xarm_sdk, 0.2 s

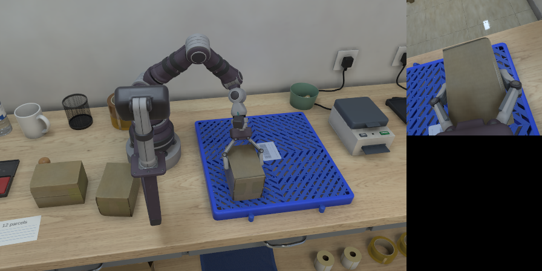R 239 -181 98, 0 -65 -76, -100 0 0, 82. Camera 32 -794 757, 12 75 -66, 99 -15 1
arm.set_servo_cartesian([239.5, -181.4, 97.9, 180.0, -40.2, -89.9])
arm.set_gripper_position(753)

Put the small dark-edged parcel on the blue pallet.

arm.set_servo_cartesian([239.4, -181.6, 97.8, 179.9, -40.2, -89.9])
arm.set_gripper_position(846)
